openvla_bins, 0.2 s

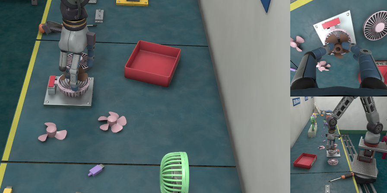R -187 -68 1231, -6 76 65, 27 -61 74, 17, tips 17 -18 145, 18 15 145, -18 49 146, -18 -59 147. Base. Camera 839, 6 -76 -65

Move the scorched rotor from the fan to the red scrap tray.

128 126 127 128 128 128 3 128 128 128 128 128 128 128 128 128 128 128 128 128 128 128
